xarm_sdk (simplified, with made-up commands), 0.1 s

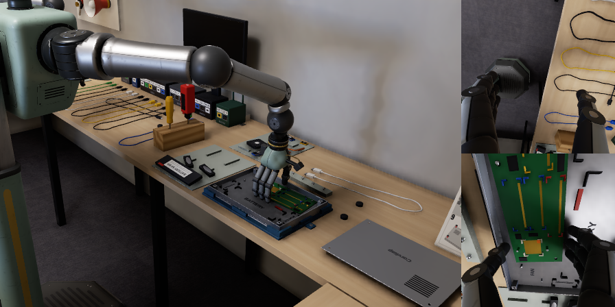R 503 -555 819, 5 7 -100, -100 -1 -6, 94, tips 0 -57 144, 23 55 147, 0 54 147, -23 55 147. L 357 377 965, 0 0 -100, 100 0 0, 126, tips 0 76 145, 23 -74 147, 0 -74 147, -23 -74 147. Base. Camera -550 -1315 1532, 68 60 -42, 68 -74 2
right.set_servo_cartesian([502.8, -554.7, 819.1, -176.8, 3.7, -89.2])
right.set_gripper_position(632)
right.move_thumb(0.0, -57.3, 144.5)
right.move_index(23.0, 55.4, 146.6)
right.move_middle(0.0, 54.1, 146.7)
right.move_ring(-23.0, 54.6, 146.6)
left.set_servo_cartesian([357.0, 377.1, 964.7, 179.8, -0.1, 89.8])
left.set_gripper_position(850)
left.move_thumb(0.0, 75.7, 144.9)
left.move_index(23.0, -74.0, 146.6)
left.move_middle(0.0, -74.0, 146.6)
left.move_ring(-23.0, -74.0, 146.6)
base.move(0.0, 0.0, 0.0)

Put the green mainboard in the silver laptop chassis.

right.set_servo_cartesian([499.9, -555.0, 821.9, -171.7, 1.8, -89.2])
right.set_gripper_position(634)
right.move_thumb(0.0, -57.6, 144.5)
right.move_index(23.0, 54.7, 146.7)
right.move_middle(0.0, 54.0, 146.6)
right.move_ring(-23.0, 54.3, 146.4)
left.set_servo_cartesian([356.6, 377.0, 964.9, 179.8, -0.2, 89.8])
base.move(0.1, -0.1, 0.0)
